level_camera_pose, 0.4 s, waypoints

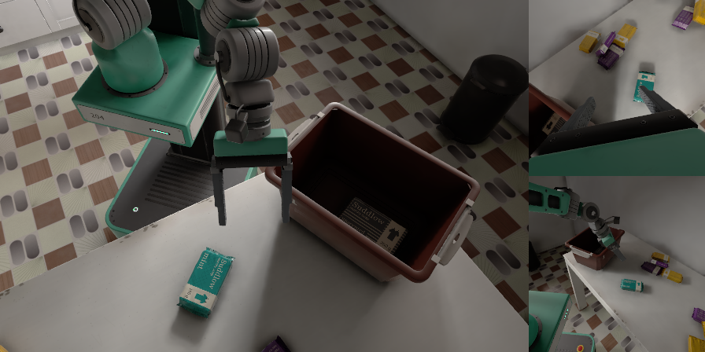R -11 584 292, 4 83 -56, -100 1 -5, 95. Camera 769, 1 84 54, 100 -1 0
R497646323504583444400501495095

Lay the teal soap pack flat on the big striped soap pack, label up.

R475679310480584450407500537095
